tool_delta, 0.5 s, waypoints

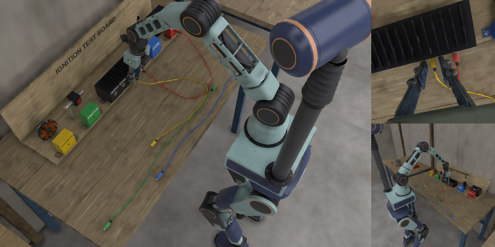R -212 1195 1040, -17 98 11, 53 0 85, 30. Base. Camera 2078, 0 83 56, 100 0 0

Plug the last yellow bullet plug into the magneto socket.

R486489450504499483500
